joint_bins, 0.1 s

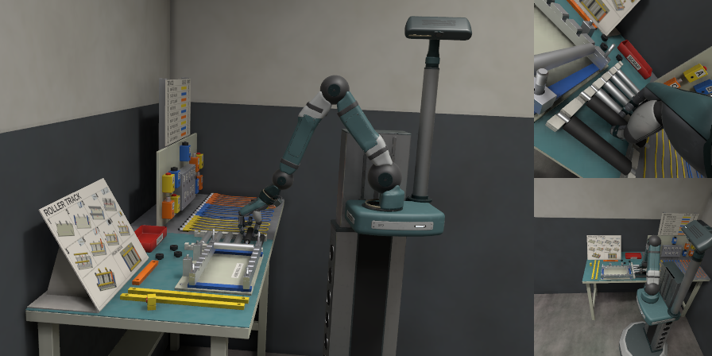R joints 103 27 132 -16 -5, -34 -453 47, -5 1 -100, -16 -99 0, 8, tips 15 30 124, 16 62 125, 7 45 63. Torso joints 645. Base. Camera 1882 -541 628, -98 7 -19, 7 100 4

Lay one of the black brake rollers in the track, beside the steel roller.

128 117 127 140 128 0 128 128 128 128 128 128 128 128 128 128 128 128 128
